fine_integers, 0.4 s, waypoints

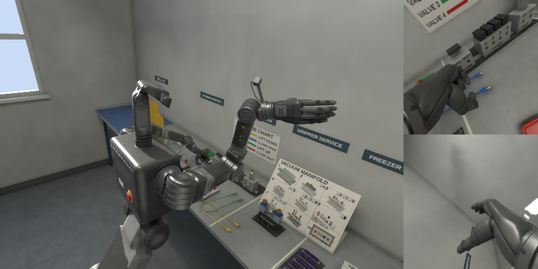R 416 -409 729, 86 -50 10, -51 -83 21, 96, tips 15 -12 123, 21 106 124, 4 106 125, -13 107 122, -28 104 102. L 565 361 48, -5 -24 -97, -98 22 0, 11, tips 17 -28 106, 17 -65 108, 6 -44 74, -10 -40 66, -21 -39 60. Base. Camera -299 -735 924, 56 72 -41, 80 -60 3
41557,-40851,72927,17819,-2824,18684,9600,1494,-1203,12306,2112,10564,12424,394,10632,12533,-1255,10667,12163,-2815,10435,10223,56480,36102,4810,18405,-22920,2299,1115,1733,-2827,10621,1738,-6529,10801,641,-4355,7413,-958,-4029,6643,-2147,-3936,5995,0,0,0

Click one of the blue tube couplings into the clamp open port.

41573,-40866,72908,17832,-2811,18678,9600,1492,-1200,12307,2112,10562,12425,393,10631,12533,-1256,10666,12164,-2816,10434,10224,56162,34342,810,18410,-22921,2305,1067,1705,-2866,10628,1683,-6534,10798,635,-4360,7454,-960,-4029,6654,-2077,-3926,5982,27,-70,-4
